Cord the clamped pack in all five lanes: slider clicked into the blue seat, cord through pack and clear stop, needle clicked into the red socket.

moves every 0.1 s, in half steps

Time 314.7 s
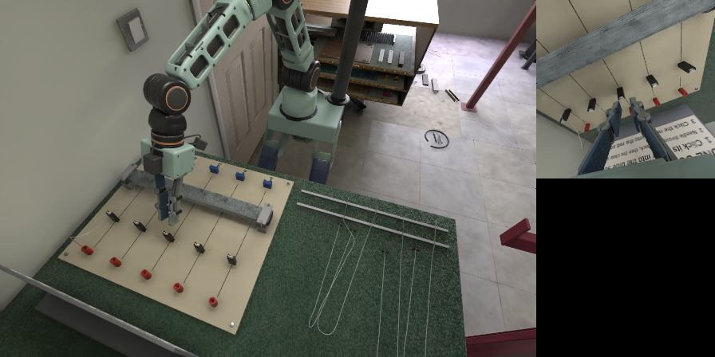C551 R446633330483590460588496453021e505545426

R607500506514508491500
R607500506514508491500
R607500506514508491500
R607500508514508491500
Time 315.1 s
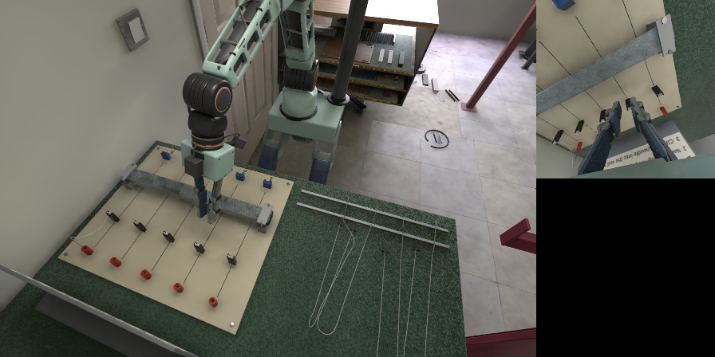C551 R469633332486594470585496448021e515542428

R607498506514508491500
R607500506514508491500
R607500506514508491500
R607500508514508491500
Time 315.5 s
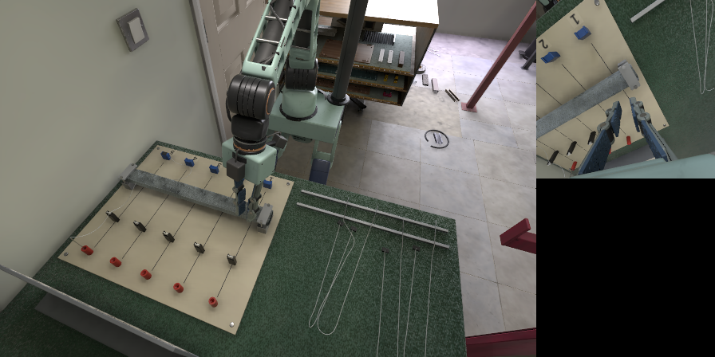C551 R492633334491598481581496442021e522541428

R609498507514508491500
R607500506512508492500
R607500506512508492500
R607502508514508491500
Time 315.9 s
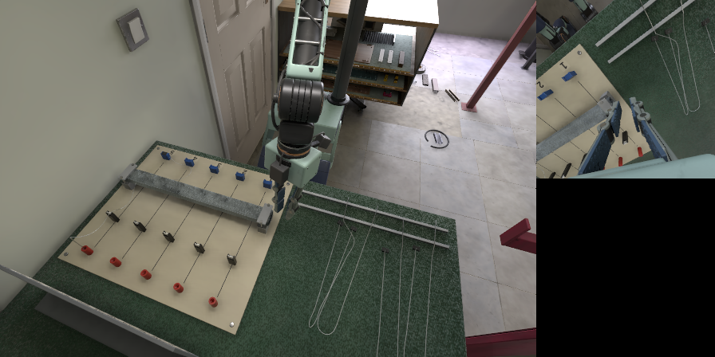C551 R516633335495599491577498437021e527542426

R609504507514508491500
R603516507512506492500
R601530508508504493500
R588548508506504494500
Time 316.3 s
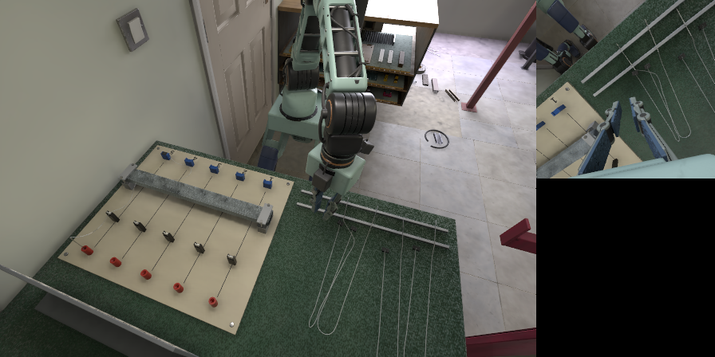C551 R535636337499600498575499434021e533544422

R578558507
R560558504
R543546503
R521528502
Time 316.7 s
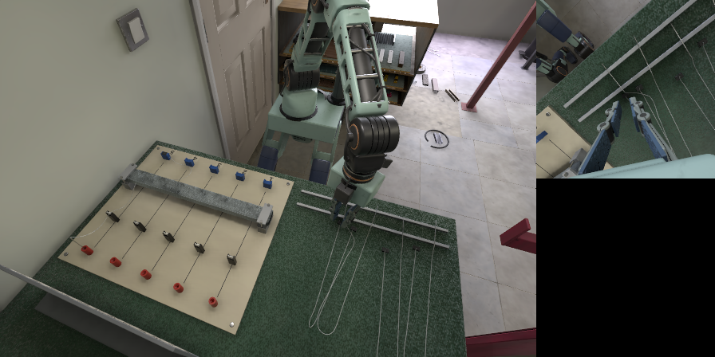C551 R549649338501600500574500433021e537547419

R511514501
hold
hold
hold
hold
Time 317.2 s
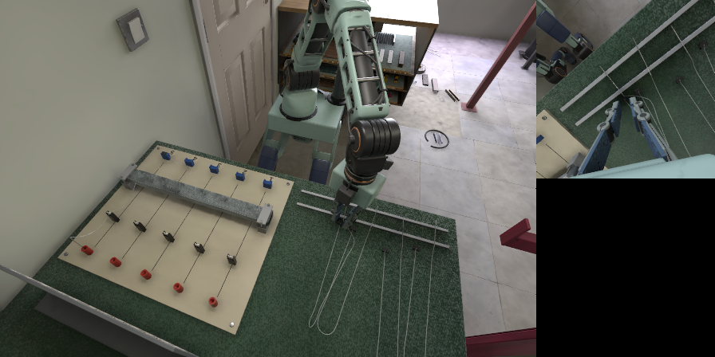C551 R550650338501600500574499433021e538547418

hold
R500504500500490500506
R500510500500480500500
R500518500500476500500
